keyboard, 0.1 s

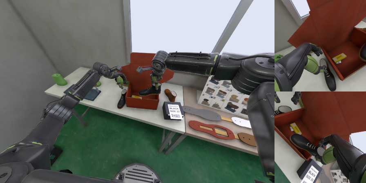R 124 402 456, 23 96 -18, -11 21 97, 27, tips 15 24 124, 24 67 125, 6 66 125, -10 43 56, -22 42 51. L -104 455 530, 31 94 -12, -26 -4 -96, 46, tips 15 -16 124, 24 -77 125, 6 -77 126, -10 -40 66, -22 -39 60. Base. Camera 608, 0 70 71, 100 0 0

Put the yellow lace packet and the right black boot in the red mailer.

R> a7 w4 e1 x15 L> a2 f9 w2 k1 e1 l1
